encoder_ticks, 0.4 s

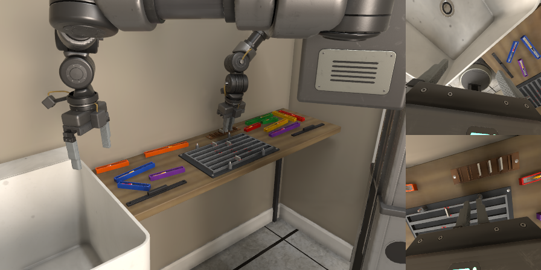R joints 72 58 -122 98 -40 -29 -21, 435 -465 56, 20 -14 -97, -55 -83 1, 15. L joints 92 15 -112 71 -70 9 147, 608 177 225, 0 0 -100, 0 -100 0, 110. Torso joints 844. Base. Camera 100 782 597, 31 -86 -41, -94 -33 -2
2871,2706,665,3168,1596,1723,1807,15,3095,2218,770,2853,1252,2149,3720,110,844,0,0,2048

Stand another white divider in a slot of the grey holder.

2863,2727,646,3082,1699,1731,1706,15,3094,2218,770,2852,1252,2149,3720,110,844,0,0,2048
